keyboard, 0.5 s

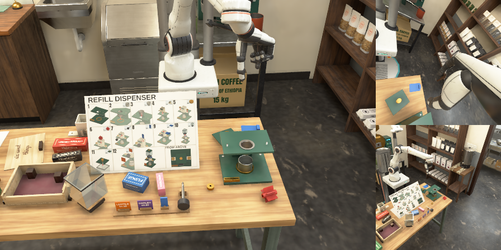R 216 615 1140, 5 100 -4, 63 0 78, 60, tips 21 11 176, 21 122 178, 9 62 105, -14 57 94, -30 56 85. Base. Camera 940, -2 61 80, 100 3 0

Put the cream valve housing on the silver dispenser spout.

> a119 r43 s52 i1 e23
